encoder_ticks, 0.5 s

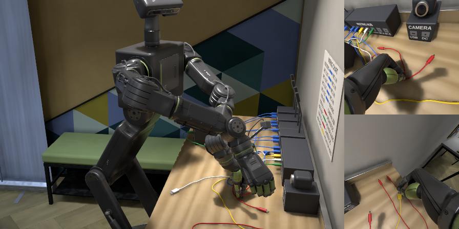R joints 101 51 -123 88 -120 47 -76, 611 -333 150, 17 30 -94, 74 -67 -8, 0, tips 10 46 123, 21 48 123, 7 44 68, -10 41 61, -22 40 55. L joints 65 -22 -99 51 -137 87 -33, 479 -167 15, 14 -31 -94, -50 -84 20, 0, tips 12 -42 125, 17 -52 126, 6 -45 62, -10 -43 56, -22 -42 51. Torso joints 461. Base. Camera 846 -1393 794, -44 83 -35, 89 46 0
3202,2634,652,3046,685,2582,1185,0,10,46,123,21,48,123,7,44,68,-10,41,61,-22,40,55,2782,1803,926,2624,487,3035,1674,0,12,-42,125,17,-52,126,6,-45,62,-10,-43,56,-22,-42,51,461,0,0,2048

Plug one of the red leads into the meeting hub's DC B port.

3202,2634,652,3047,684,2582,1186,0,11,47,124,21,48,123,6,44,69,-10,41,61,-21,40,55,2786,1822,926,2652,484,3029,1678,0,15,-35,125,17,-58,125,6,-43,70,-10,-40,60,-21,-40,54,461,0,0,2048
